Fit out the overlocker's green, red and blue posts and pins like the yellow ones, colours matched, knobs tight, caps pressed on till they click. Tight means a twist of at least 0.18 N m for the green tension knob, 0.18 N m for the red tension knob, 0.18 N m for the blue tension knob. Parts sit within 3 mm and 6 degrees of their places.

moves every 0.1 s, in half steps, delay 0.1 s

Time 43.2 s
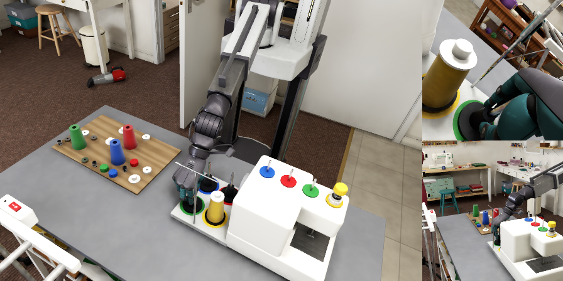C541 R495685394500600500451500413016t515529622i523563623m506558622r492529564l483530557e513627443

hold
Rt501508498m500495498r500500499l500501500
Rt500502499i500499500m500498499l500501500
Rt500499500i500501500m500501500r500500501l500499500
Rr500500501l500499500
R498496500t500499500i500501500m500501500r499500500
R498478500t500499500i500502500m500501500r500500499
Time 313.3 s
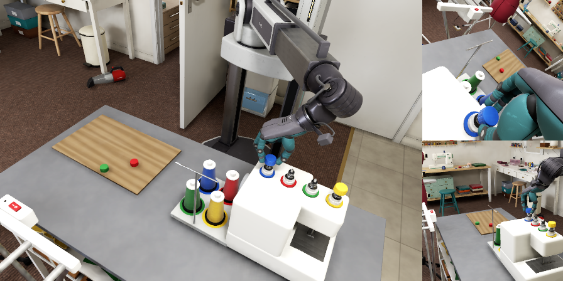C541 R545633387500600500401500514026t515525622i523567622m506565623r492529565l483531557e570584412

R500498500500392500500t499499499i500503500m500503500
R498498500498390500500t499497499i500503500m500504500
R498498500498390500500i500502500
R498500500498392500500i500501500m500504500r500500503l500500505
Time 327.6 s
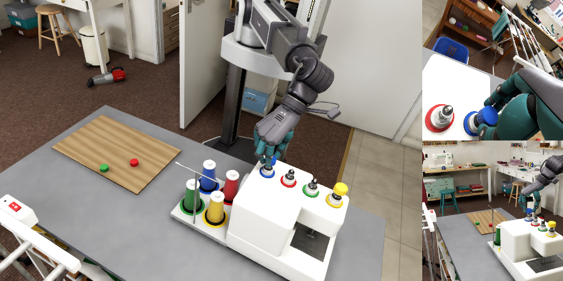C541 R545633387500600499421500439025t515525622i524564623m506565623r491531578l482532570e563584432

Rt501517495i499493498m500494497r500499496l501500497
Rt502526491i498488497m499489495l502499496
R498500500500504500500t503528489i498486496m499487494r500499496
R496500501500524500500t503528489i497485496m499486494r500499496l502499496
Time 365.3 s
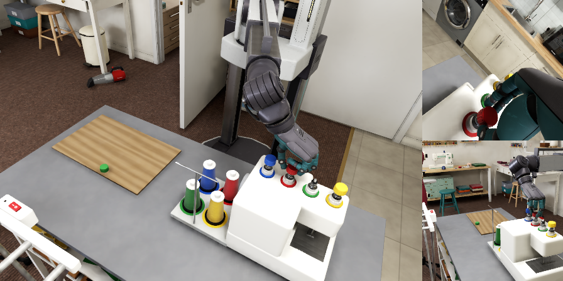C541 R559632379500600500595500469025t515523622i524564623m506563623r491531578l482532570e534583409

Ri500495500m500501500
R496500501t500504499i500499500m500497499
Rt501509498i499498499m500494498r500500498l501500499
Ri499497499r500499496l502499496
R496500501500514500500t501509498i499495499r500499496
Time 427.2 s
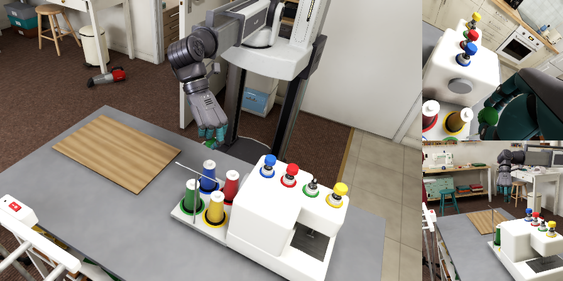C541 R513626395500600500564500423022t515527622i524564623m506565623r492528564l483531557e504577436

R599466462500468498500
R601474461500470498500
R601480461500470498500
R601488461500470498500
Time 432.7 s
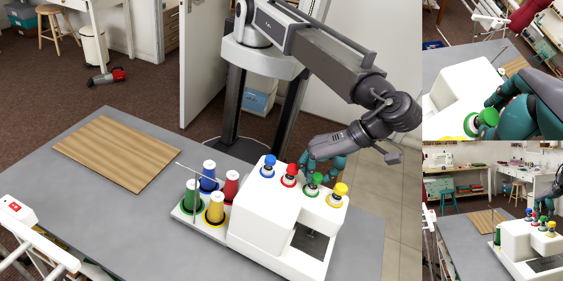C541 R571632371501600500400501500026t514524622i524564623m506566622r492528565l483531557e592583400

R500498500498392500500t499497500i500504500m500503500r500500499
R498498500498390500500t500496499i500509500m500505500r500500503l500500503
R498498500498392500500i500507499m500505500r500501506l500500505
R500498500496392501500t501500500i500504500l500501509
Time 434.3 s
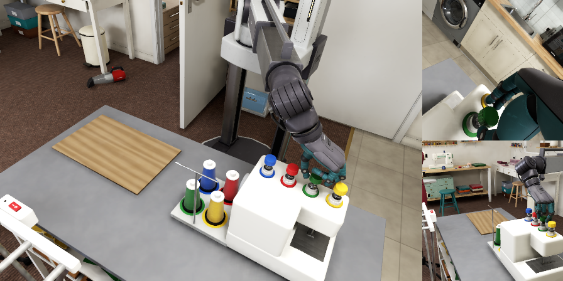C541 R572632372500600499597499474035t515522622i524573623m506572622r491531578l482532570e545583401

hold
hold
Rt500503500i500497500m500499501
Rt500506500i500494500m500496501
Ri500494500
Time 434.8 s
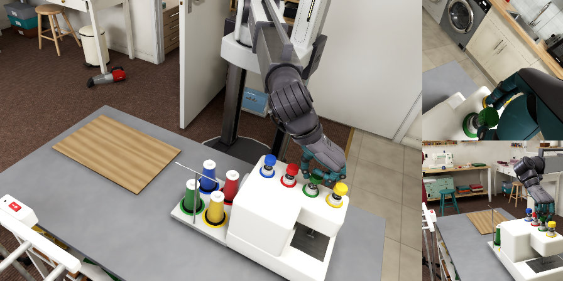C541 R572632372501600500597499475031t515524622i524570623m506571623r491531578l482532570e545583401

Rt500501500i500494500m500494500
Ri500494499m500494499
Ri500494499m500494499
Ri500499500m500494500
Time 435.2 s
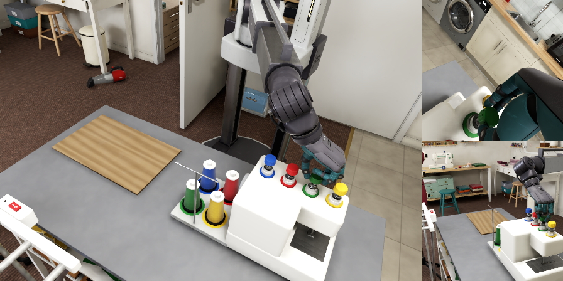C541 R572632372501600500597499475025t515524623i524563623m506565623r491531578l482532570e545583401

Rt501506498i500499500m500499499r500500499
Rt501511497i499497499m500498498r500499497l501500498
Rt501511497i499496499m500497498r500499496l501499496
R498498500500504500500t501508498i499497499r500499496
R498498498500526500500t501509498i499496499r500499496l501499496
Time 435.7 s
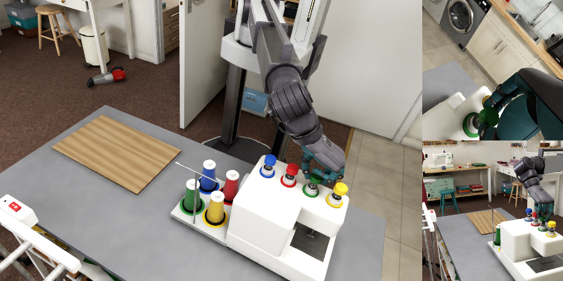C541 R572632372501600500597499475023t515526622i524563623m506565623r491531577l482532568e545583401

R498498498500552500500r500499496l501500496
R498498498500580500500r500499496
R498498498500598500500t502510498i499495499m500496499r500499496l501500496
R498498498500608500500t502511497i499494499r500499496l501500496
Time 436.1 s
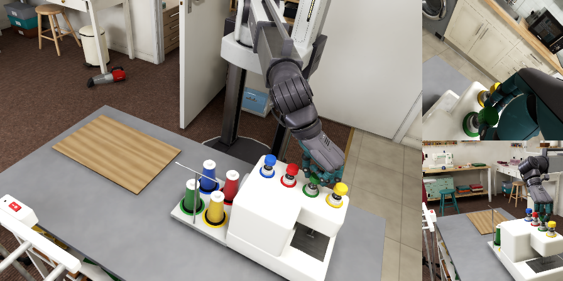C541 R572632372500600501583500444023t514526622i523564623m506564623r492529572l483531563e548583409

R498498498498610500500t502512497m500495498r500499496
R498498498498608500500i499493499r500499496l500500497
R498498498498606500500r500500496
R498498498500608500500
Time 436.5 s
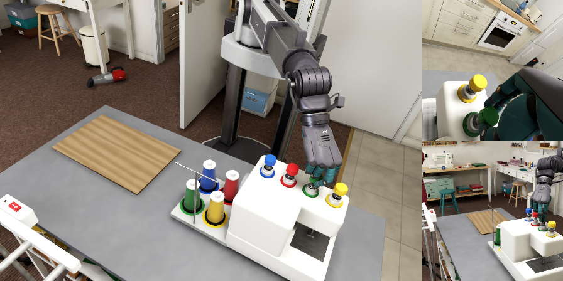C541 R572632372501600501509501400022t514526622i523563623m506564623r492528567l483531558e565583424

R498498498500610500500
R496500499500610502500t504513496r500500497
R496500499500608502500
R496498501500608502500
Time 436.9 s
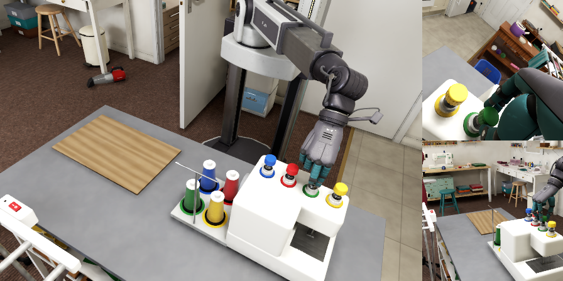C541 R571632371501600500436501423022t513526622i523563623m506564622r492528565l483531557e583583418

R496500501502610500500
R496500501502610500500
R496500501502608500500
R496500501504592501500
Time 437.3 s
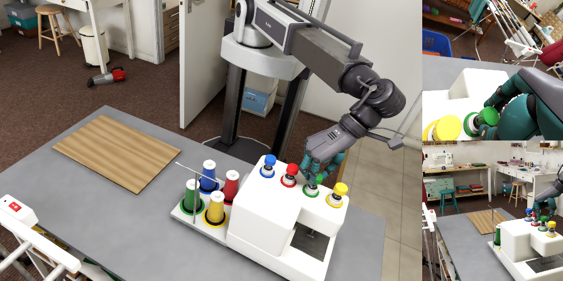C541 R571632372501600499402501482022t514526622i523563623m506563622r492528565l483531557e591583406

R496498501504572499500
R496498499504542499500
hold
hold
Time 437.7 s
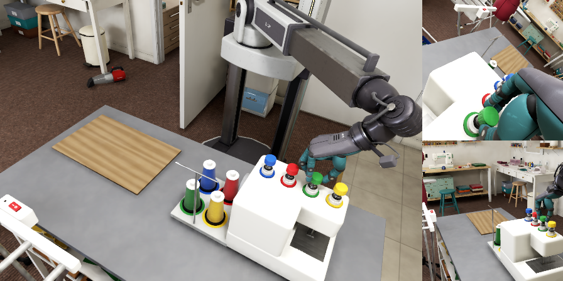C541 R571632372500600499406500534022t513526622i523563623m506563622r492528565l483531557e592583391

Rt504510498i500496499m500497499
R498500498500494500500t501503500i500499500m500499500r500500499
R498500498500472500500t500499500i500501500m500501500r500500499
R498500498500446500500r499500500
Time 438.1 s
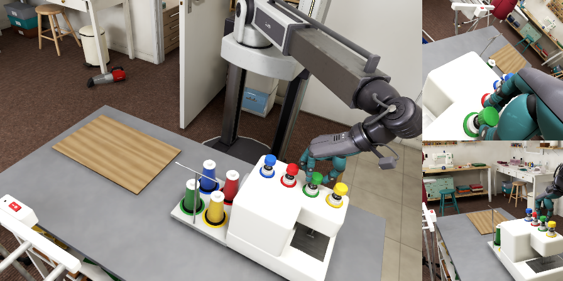C541 R571632372500600499405500531023t513525622i524563623m506564623r492528565l483531557e593583393

R498500498500420500500i500501500m500501500r499500500
R500500498500402500500t500499500i500501500m500501500r500500499
R500498500500394500500t500497500i500503500m500503500r500500499
R500498500498392500500t500494500i500508500m500506500r500500503l500500504
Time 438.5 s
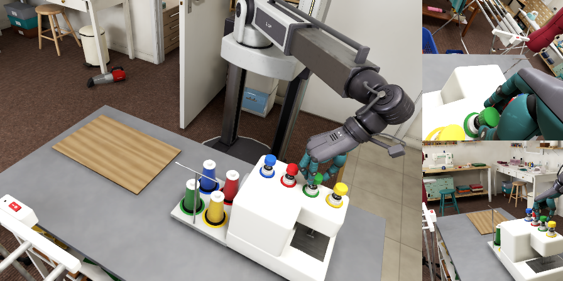C541 R571632371501600500402501480026t514524622i524564623m506565623r492528565l483531557e591583405

R500498500498392500500t501496500i500509500m500506500r500500505
R500500500498392500500t501499500i500505500r500502508l500500507
R500500500498390500500t501502500r500502506l500501509
R498500500498390498500t501503500m500501500r500501504
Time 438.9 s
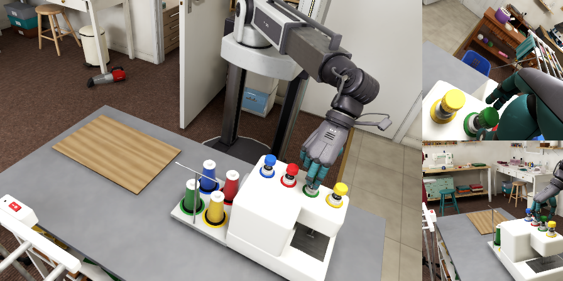C541 R572632371500600501453501412038t514520622i524573623m506572623r492529572l483531562e575583423

R496498501498392498500r500501503l499501504
R496498503498392498500r499501503l500501502
R498500502500392498500l500501502
R498500500500392498500
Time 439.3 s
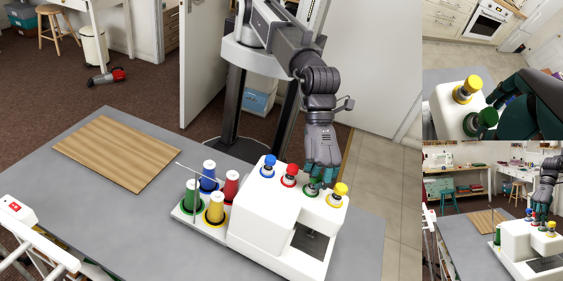C541 R572632372499600500530500404035t515522622i524572623m506573623r491531577l482532568e557583421

R498500500500390498500l500500502
R496500503500394498500
R498498502502408498500
R498498500502428498500l500500501
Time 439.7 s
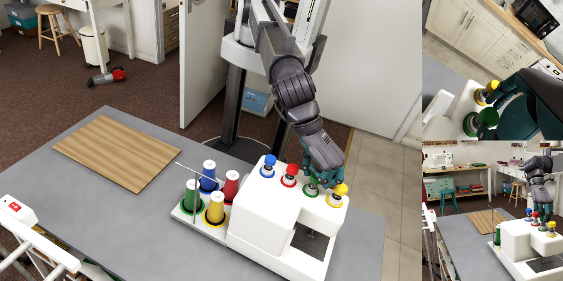C541 R572632372499600499587500451035t515522622i524572623m506573623r491531578l482532570e547583406

R498498500502458498500
R496500501502484500500
hold
hold
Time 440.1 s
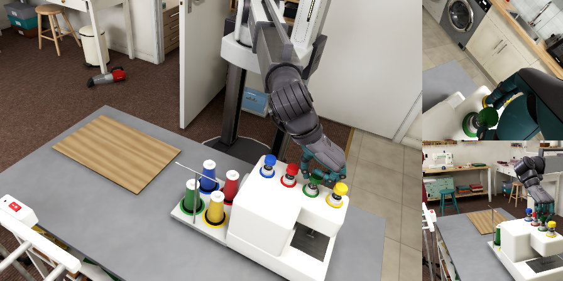C541 R572632372500600499597500475035t515522622i524572623m506573623r491531578l482532570e545583401

Rt500502500i500494500m500499500
Rt500505500i500491499m500495500
Rt500505500i500490499
Rt500505500i500492499m500495500
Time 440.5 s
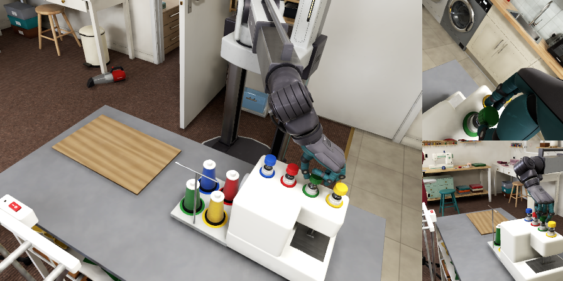C541 R572632372500600500597500475027t515525622i524565623m506569623r491531578l482532570e545583401

Rt500500499i500499500m500495500
Rm500495500
Ri499500500m500495500
Rt500504500i500497500m500500499
Rt501509499i499494499m500498499r500500498l501500499
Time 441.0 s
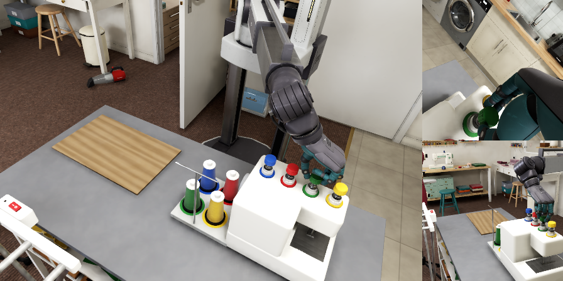C541 R572632372500600500597500475025t515525622i524564623m507565623r491531578l482532570e545583400

Rr501499496l502499496
R498498500500504500500t501509498m500496499
R498500500500526500500i499494499r500499496l502499496
R498500498500552498500r500499496l501499496
R498498498500580498500t501510498r500499496l501499496
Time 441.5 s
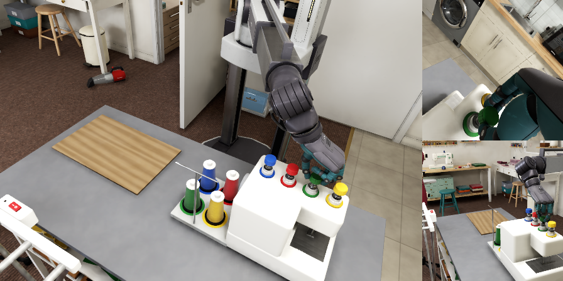C541 R572632372500600500591500458023t514526622i524563623m507564623r492530574l483531564e546583405

R498498498500598500500t502510497r500499496l501499496
R498498498500606500500t502511497i499494499m499496498r500499496l501500497
R498498498498608500500t503512496i499493498m499495498r500499496
R498498498498608500500t503513496r500499496l500500498
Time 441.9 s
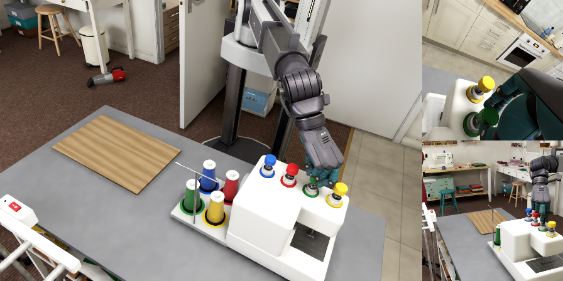C541 R572632372500600501538501407022t514526622i524563623m506564622r492528569l484530560e557583421

R498498498498608500500r500499496l500500498
R498498498500608500500t503512497r500500496
R496498499500608500500
R496498499500610500500
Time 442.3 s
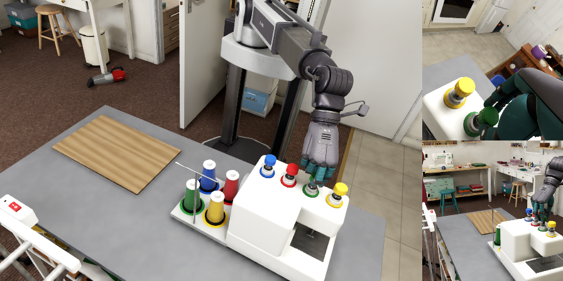C541 R571632372501600500461501408022t514526622i524563623m506564622r492528566l484530557e574583423

R496498499500610502500
R496498499502610502500
R496500499502608502500
R496500501502608502500
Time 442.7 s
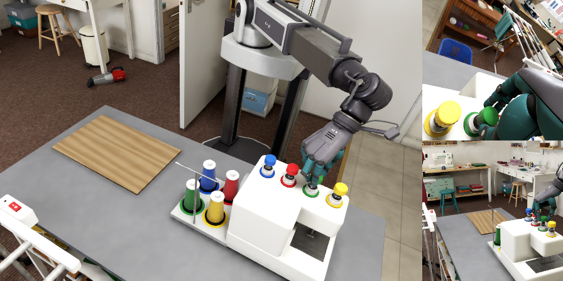C541 R571632372501600499407501463022t514526622i524563623m506563622r492528566l484530557e589583410

R496498501502606500500
R496498501504592499500
R496498501504572499500
R496498501504542499500
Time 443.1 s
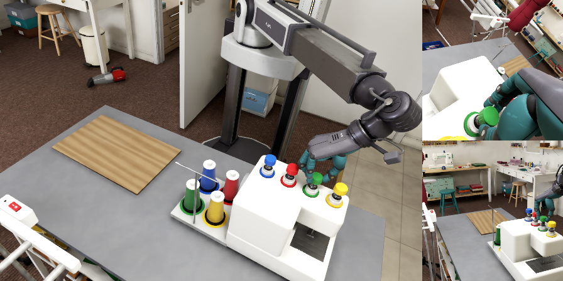C541 R571632372500600499404501528022t514526622i524563623m506563622r492528566l484530557e593583393

hold
hold
hold
Rt502507498i499496499m500498499
R496500499500494500500t499500500i500501500m500501500r500500501
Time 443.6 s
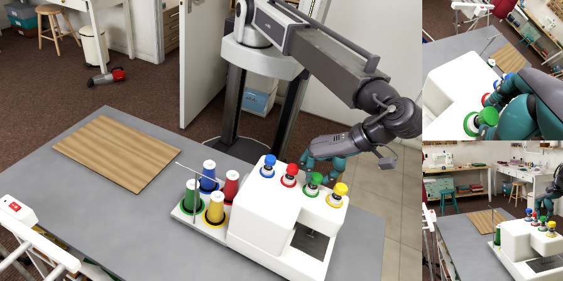C541 R571632372500600500406500534022t514526622i524563623m506563622r492528566l484530557e592583391

R496500499500472500500t500499500r500500501
R498500498500446500500i500501500m500501500r500500499
R500500498500420500500t501500500i500501500m500501500r500500499
R500498498498402500500t500499500i500502500m500501500
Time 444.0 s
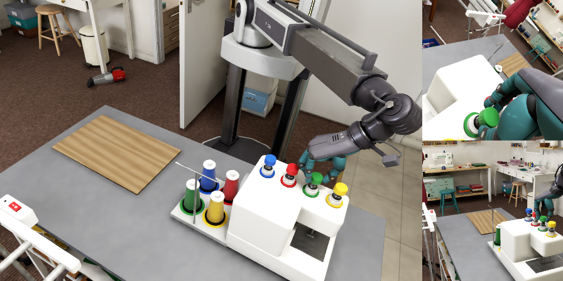C541 R570632372501600500401501515026t514524622i524564623m506565622r492528567l484530557e592583396

R500498500498394500500t500495500i500505500m500505500r499500500
R500498500498392500500i500507500m500506500r500500503l499501505
R500500500498390500500t500498499m500506500r499503506l499500505
R500500500498390500500t501501499r500502506l499501509
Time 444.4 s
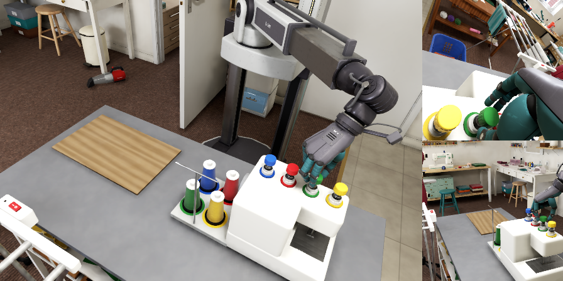C541 R571632371500600501423501436035t514520622i524570623m506570622r492528568l483530560e583583418

R500498502498392500500t501503500r499502506l500501505
R500498502498392498500i500501500r500500505
R498500500498392498500r500501503l500501502
R498500500498392498500r500501502l500501505
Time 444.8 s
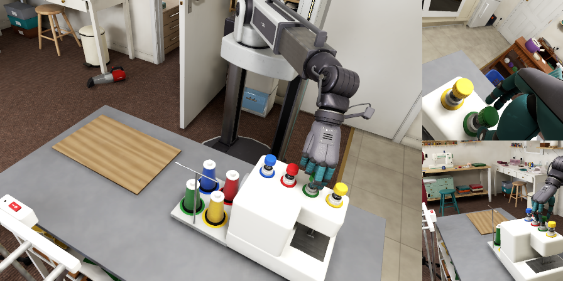C541 R572632372499600501491501400035t515522622i524572623m506573622r491530576l482531566e566583424

R498498500498392498500
R498498500500392498500
R498500500502392498500
R498500502502394498500
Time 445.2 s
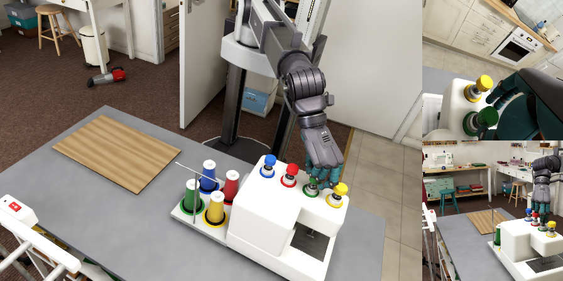C541 R572632372498600500564501423035t515523622i524573623m506573622r491531578l482532570e551583414

R498500502502408498500
R498498500502428498500
R498498500502458498500
hold
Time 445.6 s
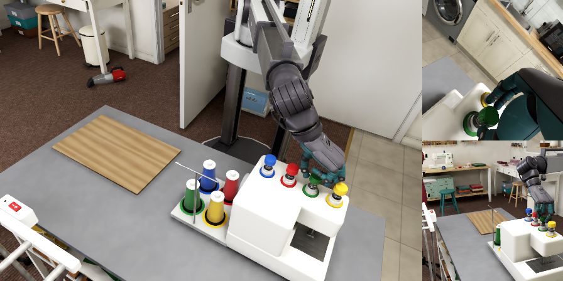C541 R572632372499600499596500473035t515523622i524573623m506573622r491531578l482532570e546583401

hold
hold
Rt500503500i500498500m501498500
Rt500505500i500497500m501496500
R498500500
